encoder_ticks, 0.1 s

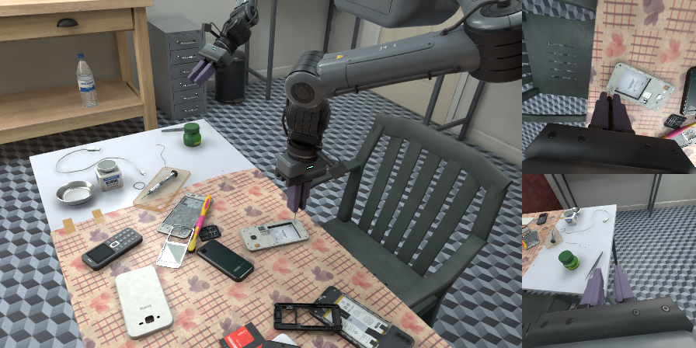R joints 56 78 -106 126 15 -31 -111, 454 -265 120, 77 28 -58, 35 -94 0, 22. L joints 75 58 -102 107 -69 -14 54, 409 314 52, 0 0 -100, 99 12 0, 10. Torso joints 408. Base. Camera 782 882 579, -37 -74 -56, -91 41 5
2684,2931,843,3484,2224,1696,788,22,2905,2705,892,3262,1264,1884,2664,10,408,0,0,2048

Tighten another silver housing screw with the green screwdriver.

2683,2930,842,3483,2225,1696,787,22,2884,2706,921,3256,1251,1881,2987,0,409,0,0,2048
